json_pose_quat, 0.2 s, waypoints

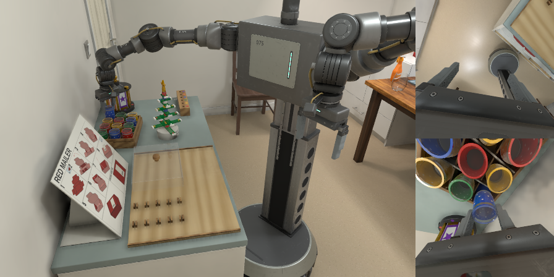R 468 -758 112, 1 -21 -98, 100 7 0, 48. L 408 351 358, 0 0 -100, -19 -98 0, 110. Base. Camera 1099 646 801, -59 -62 -52, -72 70 -1
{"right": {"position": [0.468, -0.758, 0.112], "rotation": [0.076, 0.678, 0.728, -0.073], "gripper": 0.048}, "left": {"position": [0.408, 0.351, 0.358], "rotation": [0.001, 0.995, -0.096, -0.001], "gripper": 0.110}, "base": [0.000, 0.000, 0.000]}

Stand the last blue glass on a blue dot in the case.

{"right": {"position": [0.468, -0.758, 0.074], "rotation": [0.075, 0.681, 0.726, -0.068], "gripper": 0.042}, "left": {"position": [0.409, 0.351, 0.358], "rotation": [0.000, 0.996, -0.092, -0.002]}, "base": [0.000, 0.000, -0.001]}
